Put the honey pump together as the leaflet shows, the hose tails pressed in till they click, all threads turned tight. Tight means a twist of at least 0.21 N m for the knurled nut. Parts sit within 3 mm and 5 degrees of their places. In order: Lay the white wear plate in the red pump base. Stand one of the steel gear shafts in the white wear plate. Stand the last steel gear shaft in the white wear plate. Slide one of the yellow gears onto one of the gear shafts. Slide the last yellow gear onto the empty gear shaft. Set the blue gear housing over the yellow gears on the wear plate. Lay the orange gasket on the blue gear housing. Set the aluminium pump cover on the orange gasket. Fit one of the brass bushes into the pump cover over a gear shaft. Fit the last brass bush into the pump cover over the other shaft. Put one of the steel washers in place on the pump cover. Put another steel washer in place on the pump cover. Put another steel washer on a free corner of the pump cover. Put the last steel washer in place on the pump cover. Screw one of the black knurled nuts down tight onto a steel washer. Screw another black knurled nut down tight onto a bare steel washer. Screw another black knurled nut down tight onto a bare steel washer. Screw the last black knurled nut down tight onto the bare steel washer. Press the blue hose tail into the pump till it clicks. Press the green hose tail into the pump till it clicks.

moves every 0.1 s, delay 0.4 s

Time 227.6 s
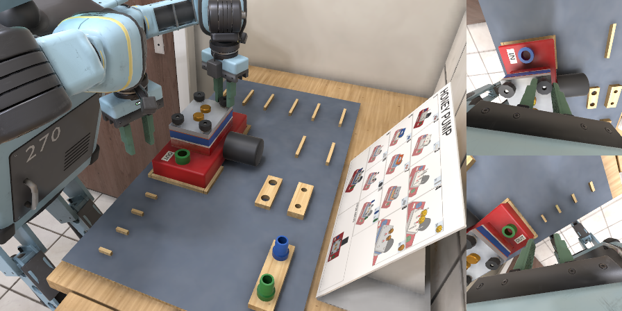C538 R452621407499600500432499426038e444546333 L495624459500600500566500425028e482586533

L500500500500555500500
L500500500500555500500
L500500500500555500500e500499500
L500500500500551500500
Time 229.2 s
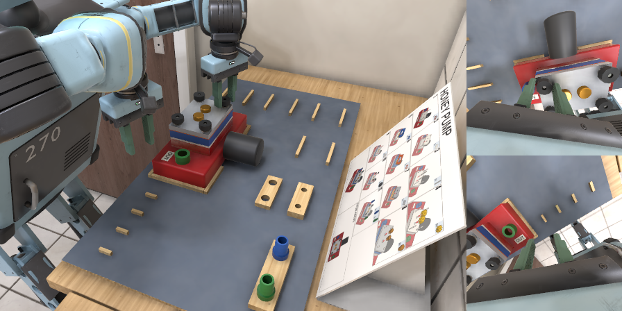C538 R452621407499600500432499426038e444546333 L495624459500600500433500425034e483587533

L500500500501446500500
L500500500501445500500
L500500500500445500500e499497502
L500500500500445500500
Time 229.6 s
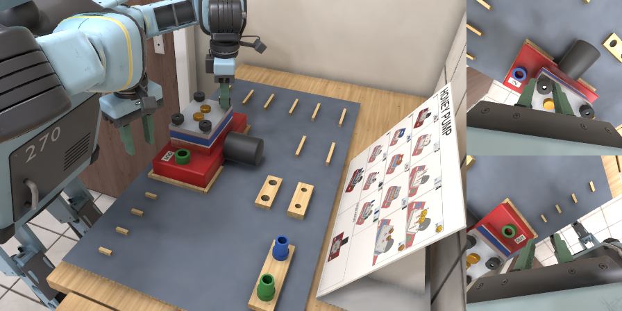C538 R452621407499600500432499426038e444546333 L495624459500600500510500400034e482586533

L500500500500445500500
L500500500500446500500
L500500500500446500500
L500500500500445500500e499496501
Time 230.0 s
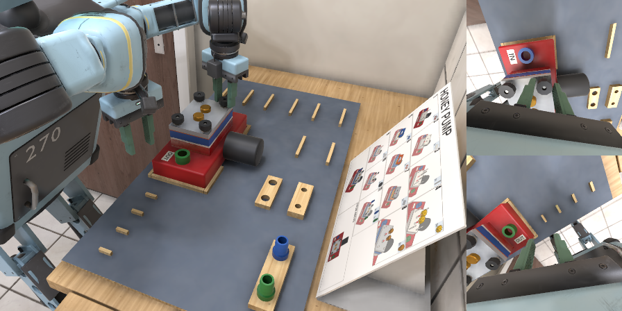C538 R452621407499600500432499426038e444546333 L495624459500600500580500440034e482585533

L500500500500445500500
L500500500500445500500
L500501500500445500500
L500500500500446500500
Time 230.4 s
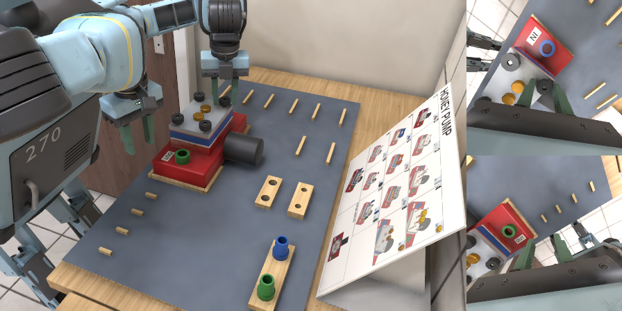C538 R452621407499600500432499426038e444546333 L495624459500600500598500517034e482585533

L500500500500446500500
L500500500500445500500e499497502
L500500500500445500500
L500499500500445500500
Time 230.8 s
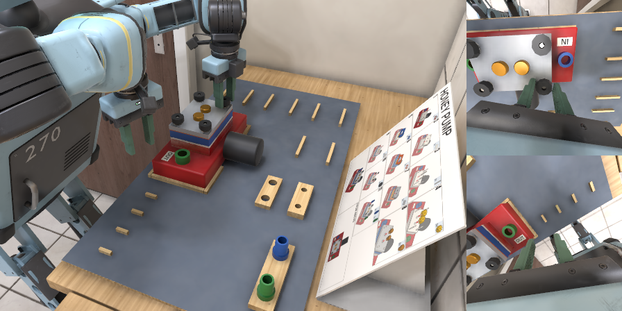C538 R452621407499600500432499426038e444546333 L495624459500600500553500585034e482584533

L500500500500445500500
L500500500500445500500e499496501
L500500500500445500500
L500500500500449500500
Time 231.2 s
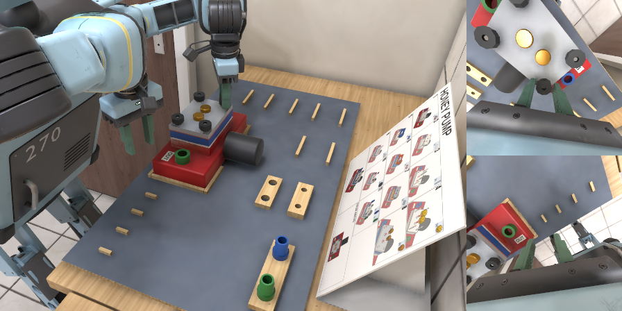C538 R452621407499600500432499426038e444546333 L495624459500600500474500597034e482584533

L500500500500469500500
L500500500500489500500
L500500500
hold
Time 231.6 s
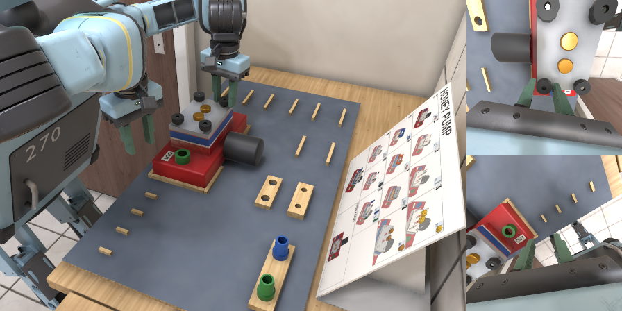C538 R452621407499600500432499426038e444546333 L495624459499600500411499546034e482583533

L500500500500502499487
L500500500500509499500
L500500500500518500500
L500500500500534500500
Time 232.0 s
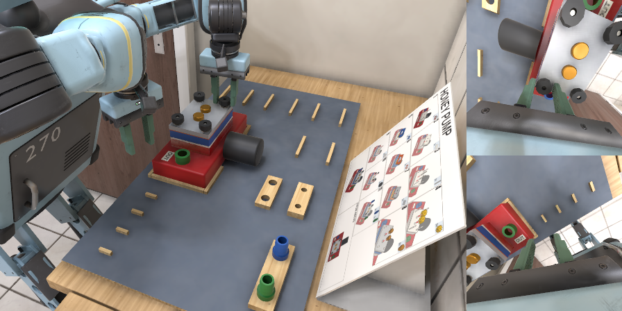C538 R452621407499600500432499426038e444546333 L495624459499600500404499529034e482583533

L500500500500548500492
L500500500500553500500e500500500
L500500500500554500500
L500500500500555500500
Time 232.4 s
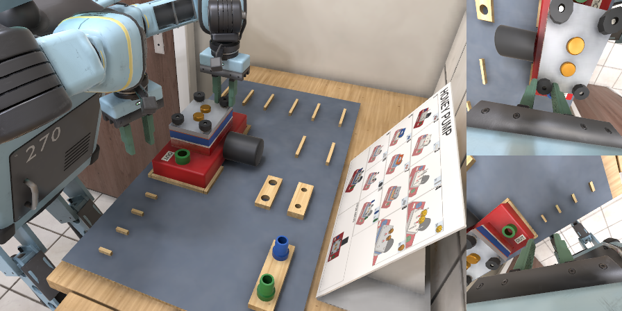C538 R452621407499600500432499426038e444546333 L495624459500600500412500548029e482583533

L500500500500555500500
L500500500500555500500e500499500
L500500500500555500500
L500500501500555500500
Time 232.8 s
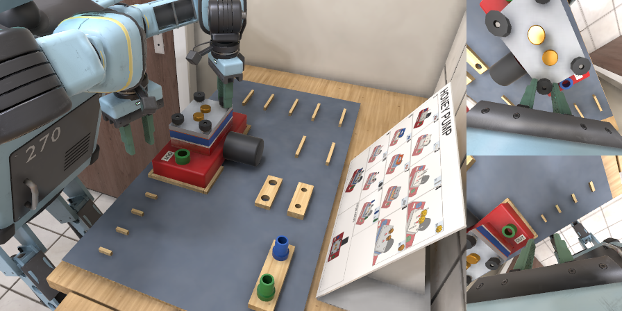C538 R452621407499600500432499426038e444546333 L495624459500600500473500596028e482584533

L500500501500555500500
L500500501500555500500
L500500501500555500500e500499499
L500500501500554500500
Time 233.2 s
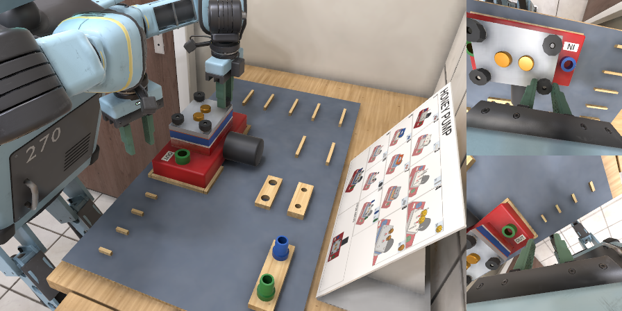C538 R452621407499600500432499426038e444546333 L495624459500600500553500585028e482584533

L500500501500555500500
L500500501500555500500
L500500501500555500500e500499499
L500500501500555500500
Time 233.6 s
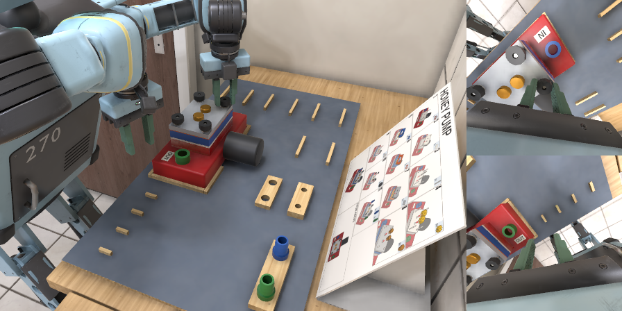C538 R452621407499600500432500426038e444546333 L495624459500600500598500518028e482585533

L500500501500555500500
L500500501500555500500
L500500501500555500500
L500500501500555500500e500499499
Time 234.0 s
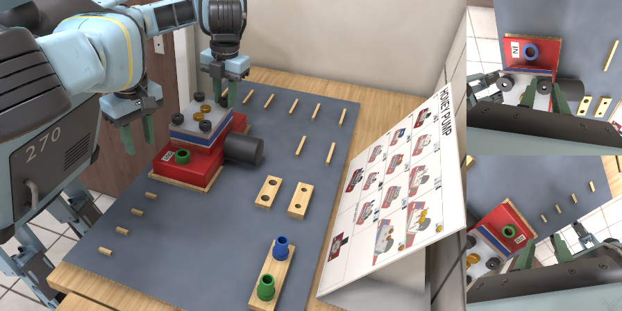C538 R452621407499600500432500426038e444546333 L495624459500600500580500440028e482585533

L500500500500554500500
L500500500500555500500
L500500500500555500500
L500500500500554500500
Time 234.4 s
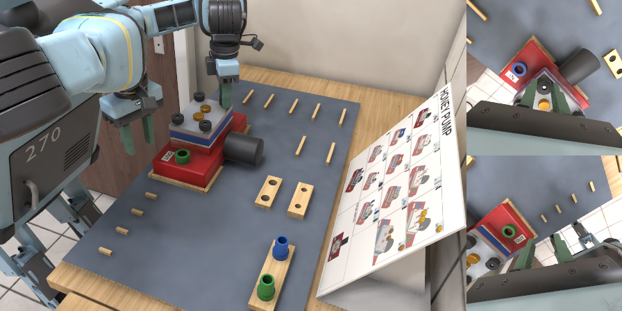C538 R452621407499600500432499426038e444546333 L495624459500600500510500400028e483586533

L500500500500551500500e500499500
L500500500500532500500
L500500500500512500500
hold
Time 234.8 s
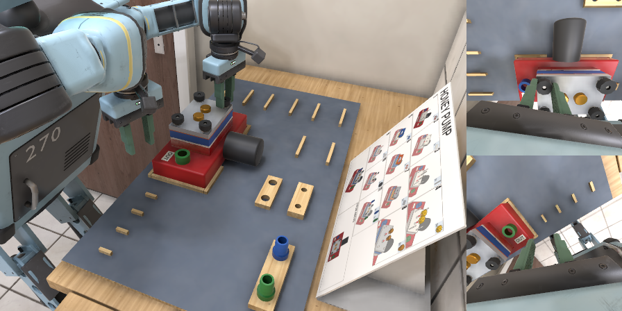C538 R452621407499600500432499426038e444546333 L495624459500600500434500425028e483587533

hold
L500500500500491500510
L500500500500480500506
L500500500500466500500
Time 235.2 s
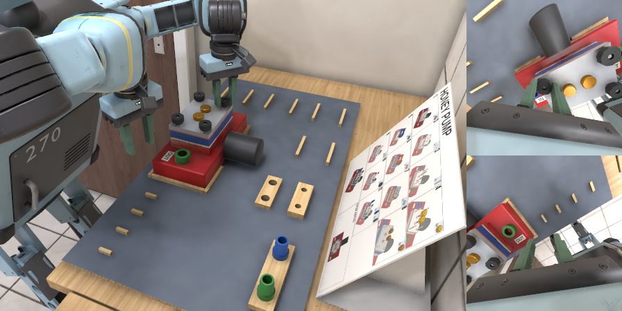C538 R452621407499600500432499426038e444546333 L495624459500600500410500456028e483587533

L500500500500453500500
L500500500500447500500
L500500500500445500500e499496501
L500500500500445500500
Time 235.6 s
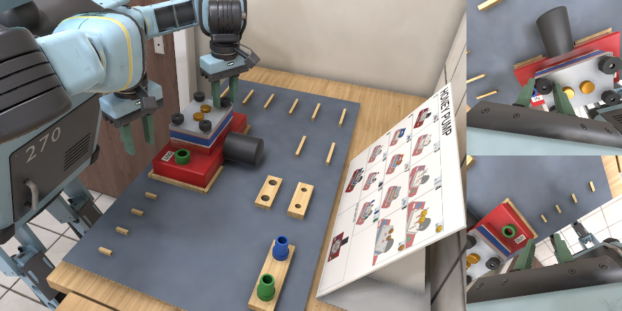C538 R452621407499600500432499426038e444546333 L495624459500600500421500439034e483587533

L500500500500445500500
L500500500500446500500
L500500500500446500500
L500500500500445500500e500496499
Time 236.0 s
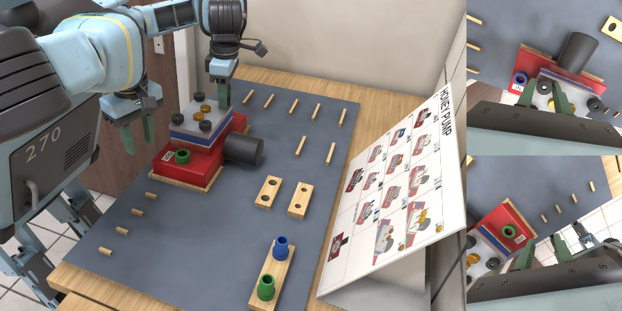C538 R452621407499600500432500426038e444546333 L495624459500600500489500401034e483586533

L500500500500445500500
L500499500500445500500
L500500500500445500500
L500500500500446500500
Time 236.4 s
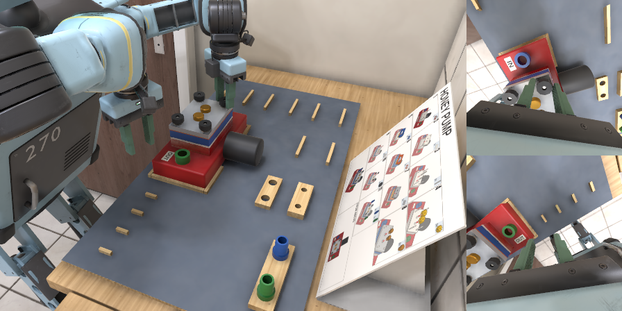C538 R452621407499600500432499426038e444546333 L495625459500600500565500424034e482586533

L500500500500445500500e500497499
L500500500500445500500
L500500500500445500500
L500501500500445500500
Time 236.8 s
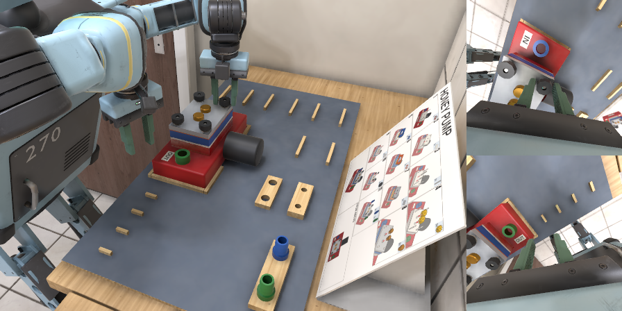C538 R452621407499600500432499426038e444546333 L495624459500600500600500497034e482585533

L500500500500445500500e500497500
L500500500500446500500
L500499500500446500500
L500500500500445500500
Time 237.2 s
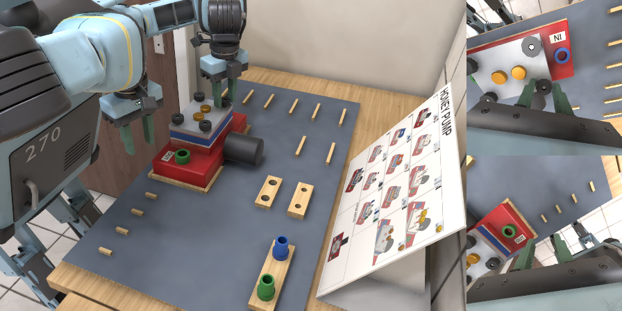C538 R452621407499600500432499426038e444546333 L495624459500600500570500571034e482585533

L500500500500445500500
L500500500500445500500e499496501
L500500500500445500500
L500500500500446499500
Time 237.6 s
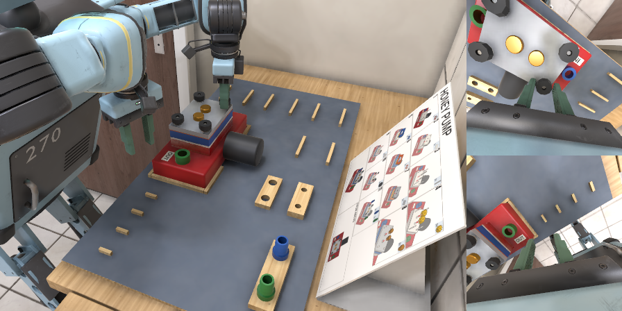C538 R452621407499600500432500426038e444546333 L495624459500600501495499600034e482584533

L500500500500450500500
L500500500500468500500
L500500500500488500500
hold
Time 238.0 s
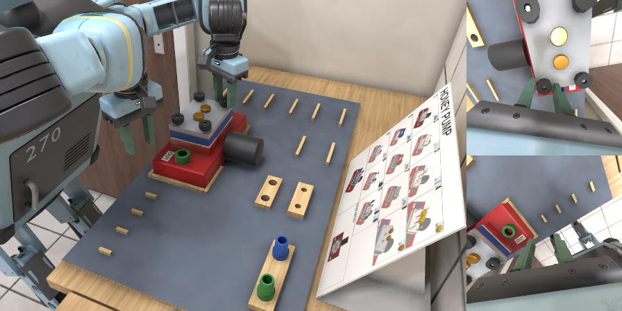C538 R452621407499600500432499426038e444546333 L495624459499600500423499564034e482583533

L500500500
L500500500500502500487
L500500500500509500500
L500500500500518500500
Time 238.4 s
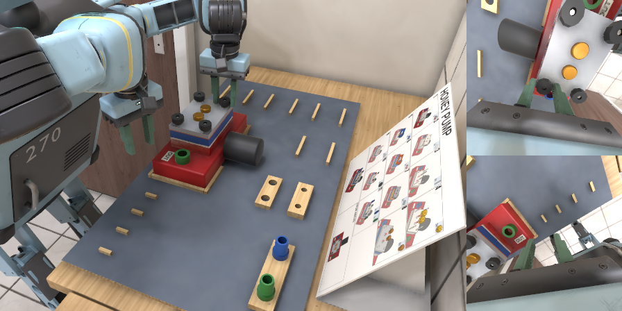C538 R452621407499600500432499426038e444546333 L495624459499600500405499530034e482583533

L500500500500535500500e499498502
L500500500500550500500
L500500500500557500492
L500500500500558500500
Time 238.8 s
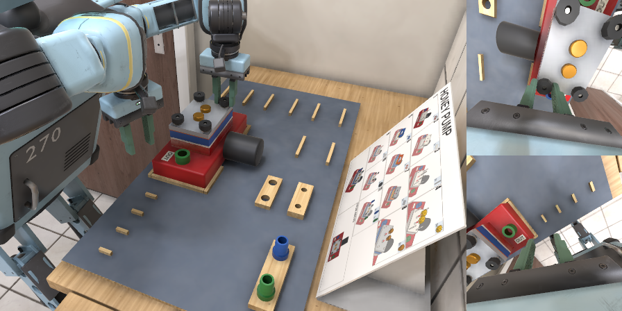C538 R452621407499600500432499426038e444546333 L495624459500600500408499539029e482583533

L500500500500558500500
L500500500500558500500e499499502
L500500500500558500500
L500500500500558500500
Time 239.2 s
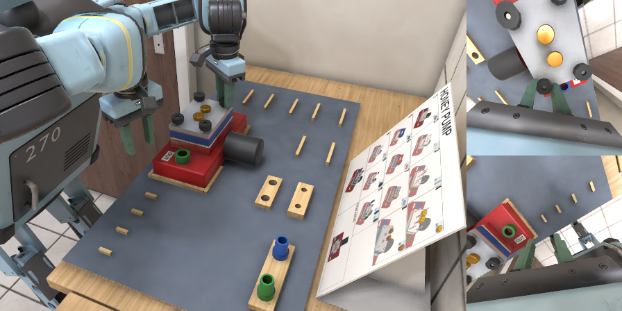C538 R452621407499600500432499426038e444546333 L495624459500600500458500591028e482583533

L500500500500558500500
L500500500500558500500
L500500500500558500500
L500500500500558500500e500499500
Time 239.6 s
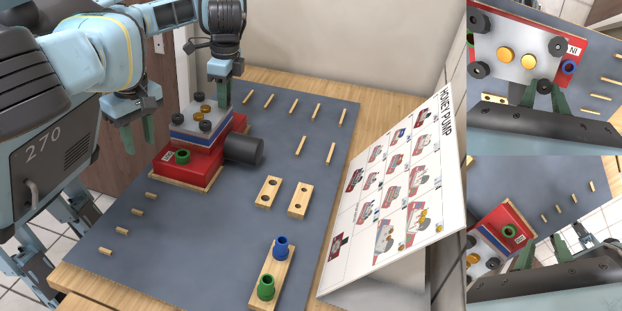C538 R452621407499600500432499426038e444546333 L495624459500600500543500590028e482584533

L500500500500558500500
L500500500500558500500
L500500500500558500500
L500500500501558500500e501500499
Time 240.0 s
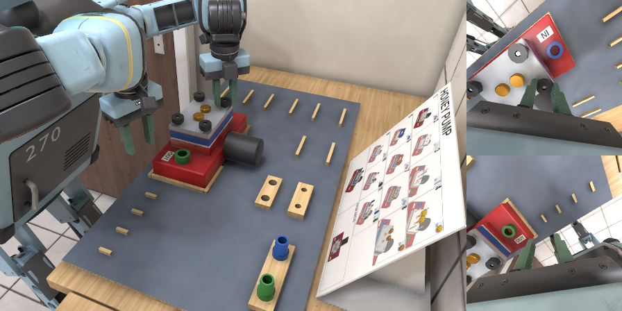C538 R452621407499600500432499426038e444546333 L495625459500600500597500525028e482585533

L500500500501558500500
L500500500500558500500
L500500500500558500500
L500500500500559500500e500500500
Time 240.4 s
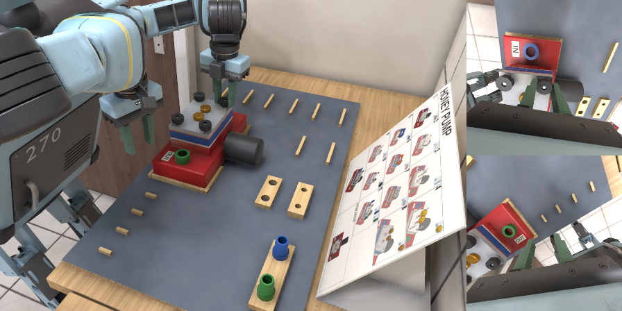C538 R452621407499600500432499426038e444546333 L495625459500600500581500442028e482586533

L500500500500560500500
L500500500500556500500
L500500500500536500500
L500500500500515500500
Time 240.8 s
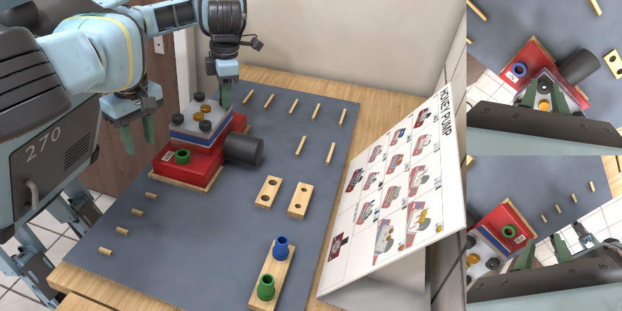C538 R452621407499600500432499426038e444546333 L495625459500600500509500400027e483586533

hold
hold
L500500500500524500500
L500500500500543500500e500500500
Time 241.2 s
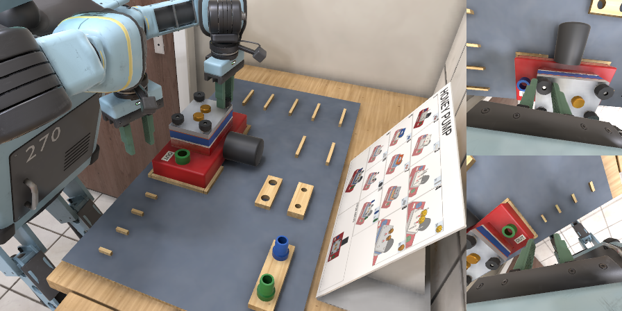C538 R452621407499600500432499426038e444546333 L495625459500600500449500414029e483587533

L500500500500532500500
L500500501500513500504
hold
hold
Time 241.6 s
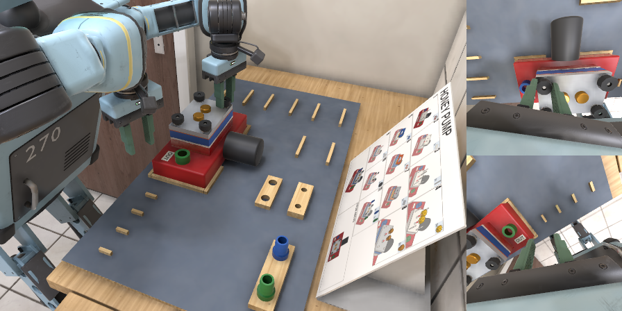C538 R452621407499600500432499426038e444546333 L495625459500600500429500429028e483587533

hold
hold
L500500500500502500511
L500499500
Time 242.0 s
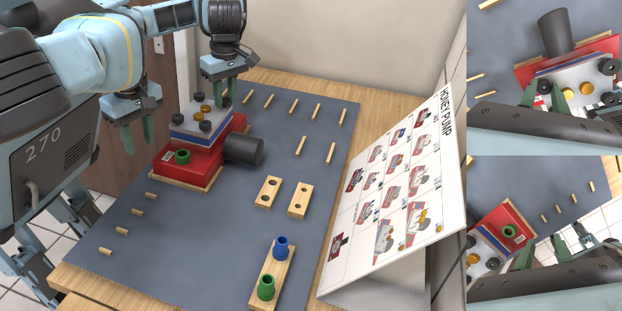C538 R452621407499600500432500426038e444546333 L495625459500600500418500443028e482587533

hold
L500497500
L500490499501499500500
L501484496
L506485482500498500500
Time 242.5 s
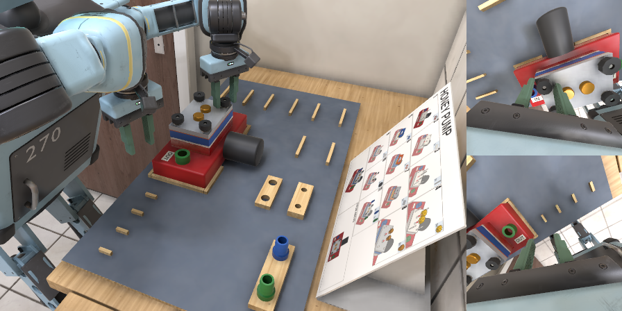C538 R452621407499600500432499426038e444546333 L495624459500600500417500444039e483587533

L510488467500497500500
L513494458500496500500e528495459
L514500453500495500500e525490458
L514504452500495500500e522489457
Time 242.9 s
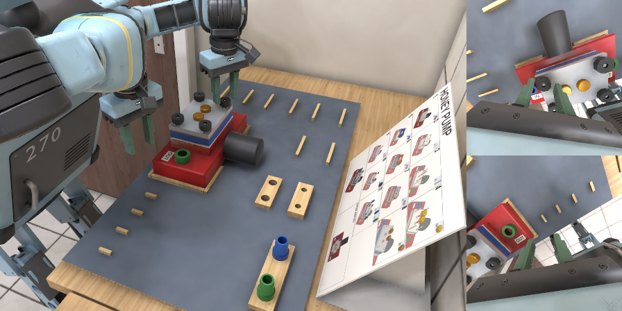C538 R452621407499600500432499426038e444546333 L495620458500600500418500443039e484586531

L514505452500496500500e520495454
L514507451499496500500e517500454
L514508452499495500500e513500455
L514508452500495499500
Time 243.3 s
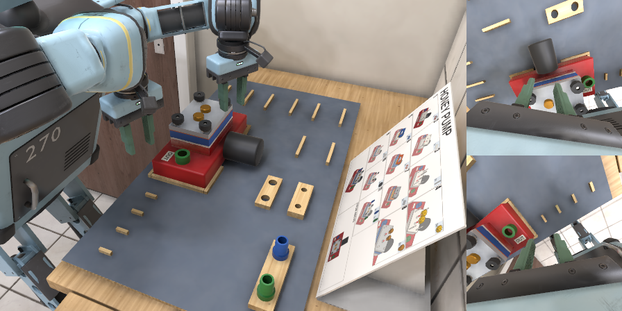C538 R452621407499600500432499426038e444546333 L500618441500600500421500439039e495583515

L514509452500496499500
L514511452499496500500
L515512453499496500500
L515512453499496499500
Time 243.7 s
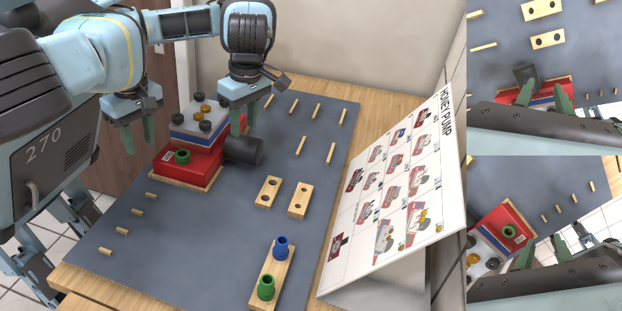C538 R452621407499600500432499426038e444546333 L506620420499600500426500433039e503582495

L514512453499495499500
L514513453500495500500e492500452
L514515454500496500500
L514516454499496499500
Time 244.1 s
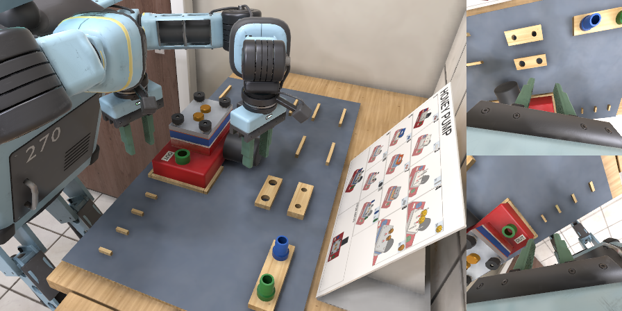C538 R452621407499600500432499426038e444546333 L513625399499600501430500429039e505583474

L513517458499496499500
L510517468500496499500
L507515479
L504509490499499500500
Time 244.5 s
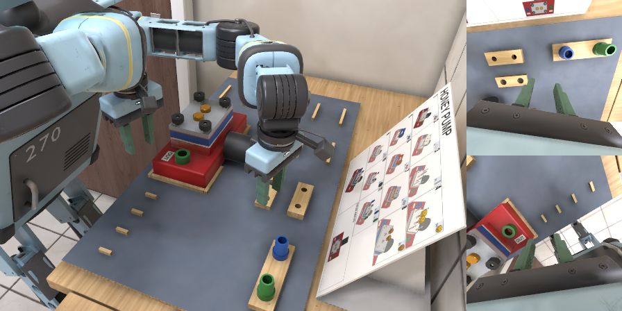C538 R452621407499600500432499426038e444546333 L519630378499600501435500424039e502584452

hold
hold
L501500500
hold
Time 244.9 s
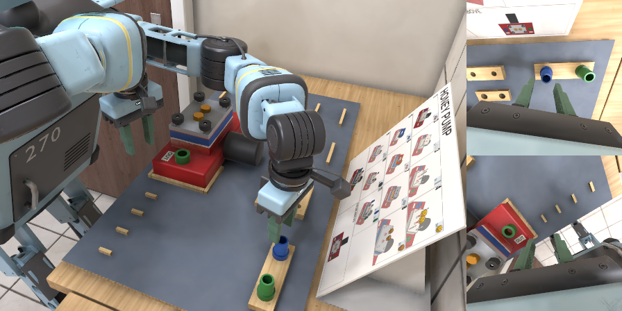C538 R452621407499600500432499426038e444546333 L523637364500600501439500421039e495586435

hold
L500504500
L500509499
L500514499
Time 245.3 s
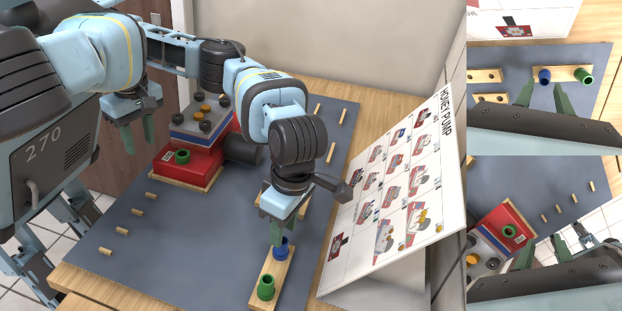C538 R452621407499600500432499426038e444546333 L523638363499600500439500420039e494587434

L500516499
L500517500500500499500
L500516500
L500510500
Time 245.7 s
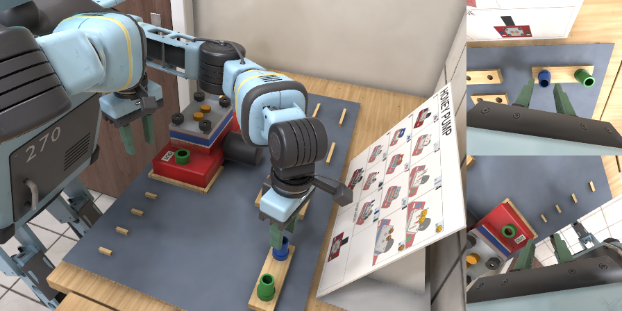C538 R452621407499600500432499426038e444546333 L524640363500600500440500420039e494588434

hold
hold
L500500500500500500478
hold
